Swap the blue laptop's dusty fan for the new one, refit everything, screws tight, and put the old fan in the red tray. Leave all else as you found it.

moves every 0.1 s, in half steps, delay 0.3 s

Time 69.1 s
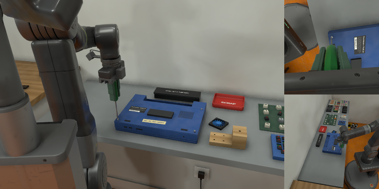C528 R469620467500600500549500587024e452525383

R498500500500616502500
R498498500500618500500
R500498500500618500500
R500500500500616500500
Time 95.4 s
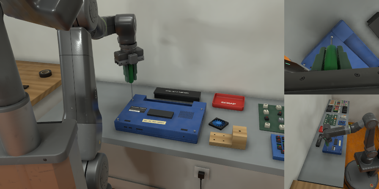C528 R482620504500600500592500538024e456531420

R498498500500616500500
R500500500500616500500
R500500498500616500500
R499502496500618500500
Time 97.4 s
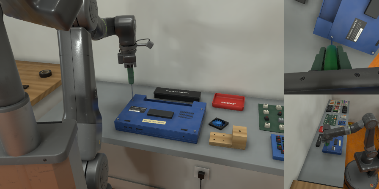C528 R483621504500600500521500402024e456531421

R499498498500390500500
R499498498500390500500
R500500498500390502500
R500498498500390502500
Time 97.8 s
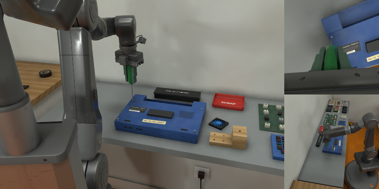C528 R483621504500600500587500450024e456531420

R499498498500390500500
R499498498500390500500
R499498498500390500500
R499498498500390502500
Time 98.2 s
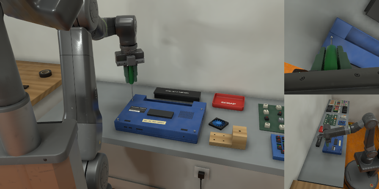C528 R483621504500600500595500532024e457531420

R499496498500402500500
R499494498500464500500
R499490498500532500500
R499492498500580502500
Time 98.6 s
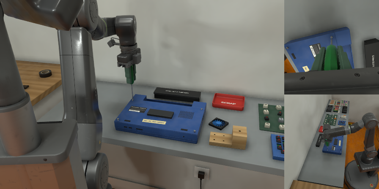C528 R483621504500600500539500592024e457531420

R499496498500606500500
R500498498498614500500
R499498498500616500500
R499498498500616500500
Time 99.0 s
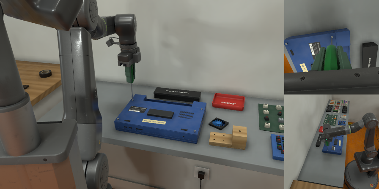C528 R482620504500600500549500587024e457531420

R499498498500616500500
R500498500500616500500
R500498500500616500500
R499498498500618500500
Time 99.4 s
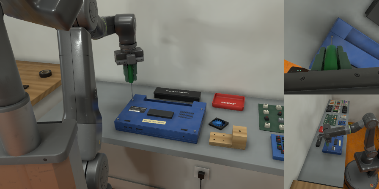C528 R482620504500600500598500517024e456531420

R499500498500618500500
R500500498500616500500
R500502498500616500500
R499502496500616500500
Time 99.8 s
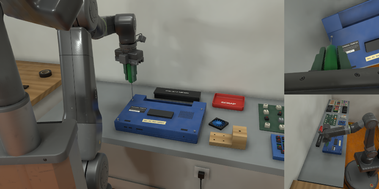C528 R482620504500600500575500434024e456531420

R499502496500608498500
R500502502502568499500
R501504506
R501504504
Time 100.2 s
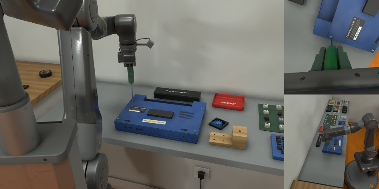C528 R483620504500600499507499400024e456531421

R501502502500500500500
hold
hold
R500500498502452499500
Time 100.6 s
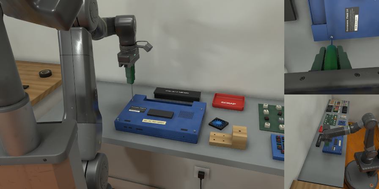C528 R483621504500600499466499406024e457532421

R499500496502406500500
R499498496502392500500
R499498496500390500500
R499498498500390500500
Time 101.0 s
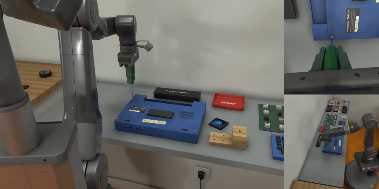C528 R483621504500600499480499402024e457532422

R499498498500392500500
R499498498500392500500
R499498498500390500500
R499498498500390502500
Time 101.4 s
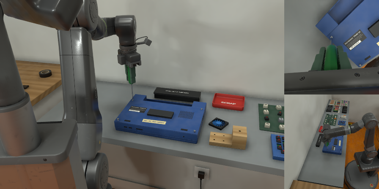C528 R483621504500600500559500420024e456531421

R499498498500390502500
R499500498500390500500
R499498498500390500500
R499498498500390502500
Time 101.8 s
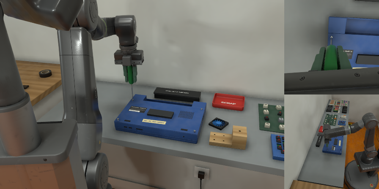C528 R483621504500600500600500490024e456531420

R499498498500392502500
R499498498500392502500
R499496498500402502500
R499494498500462502500
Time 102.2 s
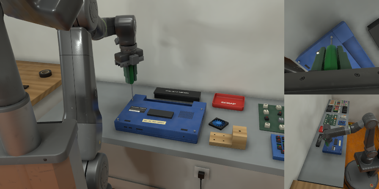C528 R483621504500600500573500568024e456531420

R499492498500532500500
R499492498500580500500
R499494498500606500500
R499496498500614500500
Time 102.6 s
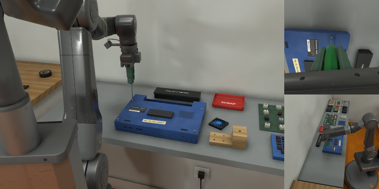C528 R483621504500600500522500598024e457531420

R499498498500616500500
R500500498500616500500
R500498498500616500500
R499498498500616500500
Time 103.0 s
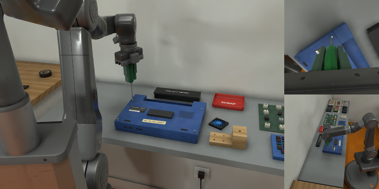C528 R482620504500600500582500558024e456531420

R498498500500616500500
R498498500500616500500
R500500498500616500500
R500500498500616500500
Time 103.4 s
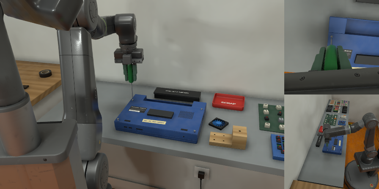C528 R483620504500600500599500484024e456531420

R501502496500618500500
R499502496502618500500
R499502498502608500500
R500502502500566500500
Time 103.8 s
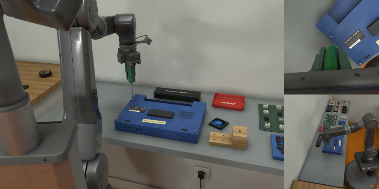C528 R483620504500600500549500413024e456531420

R501504506500522500500
R501504504
hold
R502500500502500499500
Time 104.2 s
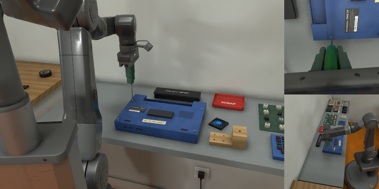C528 R482621504500600500468500405024e457531421

hold
R500500500502492499500
R500500498502452499500
R499500496502410499500
R499498496502394499500
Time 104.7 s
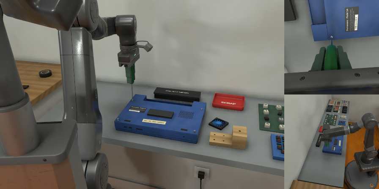C528 R483621504500600499466499406024e457532422

R499498498500392500500
R500498498500390500500
R499500498500390500500
R499500498500392500500
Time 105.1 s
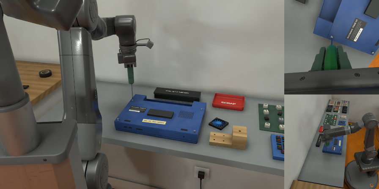C528 R482621504500600500521500402024e456531420

R499498498500390500500
R500498498500390500500
R499500498500390500500
R499498498500390500500
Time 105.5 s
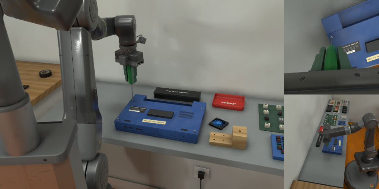C528 R482621504500600500587500450024e456531420

R499498498500392502500
R499498498500392502500
R499498498500390502500
R499498498500390500500
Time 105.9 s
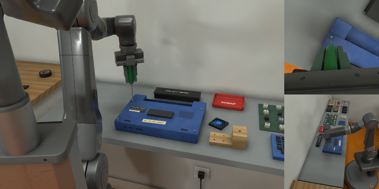C528 R483621504501600500598499522024e456531420

R499496498500402500500
R499494498500462502500
R499490498500532502500
R499492498500580500500
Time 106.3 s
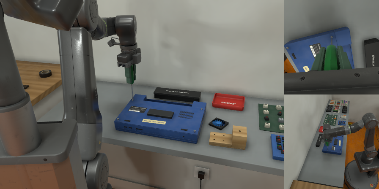C528 R483621504500600500539499592024e456531420

R499494498500606500500
R499498498500614500500
R500498498500616500500
R500498498500616500500
